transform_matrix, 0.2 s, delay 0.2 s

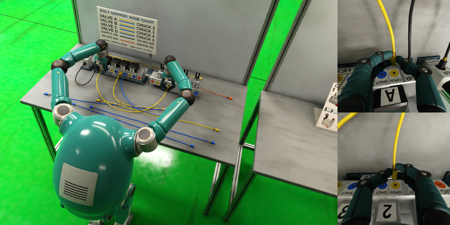R 637 -189 66, 3 0 -100, -3 100 0, 6, tips 0 -10 144, 12 11 146, -12 13 147. L 641 303 63, 6 16 -98, 5 98 17, 6, tips 0 12 144, 12 -10 146, -12 -12 147. Base. Camera -707 -496 1293, 67 14 -73, 29 -95 8
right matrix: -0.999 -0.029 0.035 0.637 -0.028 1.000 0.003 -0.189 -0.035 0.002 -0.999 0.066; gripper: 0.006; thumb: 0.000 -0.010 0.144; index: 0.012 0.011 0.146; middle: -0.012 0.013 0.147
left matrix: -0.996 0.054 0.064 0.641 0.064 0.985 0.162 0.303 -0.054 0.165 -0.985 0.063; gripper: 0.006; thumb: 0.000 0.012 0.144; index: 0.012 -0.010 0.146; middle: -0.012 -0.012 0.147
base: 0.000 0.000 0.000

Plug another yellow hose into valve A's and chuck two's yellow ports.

right matrix: -0.999 -0.037 -0.034 0.652 -0.037 0.999 0.005 -0.187 0.034 0.006 -0.999 0.067; gripper: 0.000; thumb: 0.000 0.009 0.135; index: 0.012 -0.003 0.139; middle: -0.012 -0.003 0.140
left matrix: -0.997 0.069 0.031 0.657 0.073 0.983 0.170 0.304 -0.019 0.172 -0.985 0.065; gripper: 0.000; thumb: 0.000 -0.007 0.134; index: 0.012 0.004 0.139; middle: -0.012 0.005 0.139
